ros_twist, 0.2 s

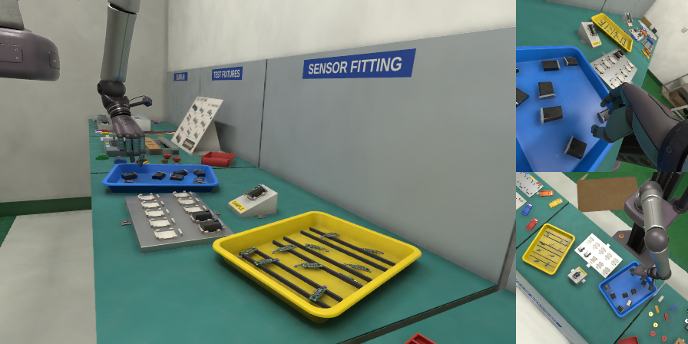R 335 225 877, 6 1 -100, 27 -96 1, 26, tips 14 18 124, 15 76 125, 6 43 74, -10 40 66, -22 39 60. Base. Camera 208 -797 1096, 46 86 -23, 89 -46 7

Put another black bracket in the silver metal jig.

twist: {linear: {x: -0.033, y: 0.143, z: -0.055}, angular: {x: -0.02, y: -0.03, z: 0.08}}
gripper: {position: 0.026}
thumb: {thumb_x: 0.000, thumb_y: 0.000, thumb_z: 0.000}
index: {index_x: 0.000, index_y: 0.000, index_z: 0.000}
middle: {middle_x: 0.000, middle_y: 0.000, middle_z: 0.000}
ring: {ring_x: 0.000, ring_y: 0.000, ring_z: 0.000}
little: {little_x: 0.000, little_y: 0.000, little_z: 0.000}
cmd_vel: {linear: {x: 0.000, y: 0.000}, angular: {z: 0.00}}
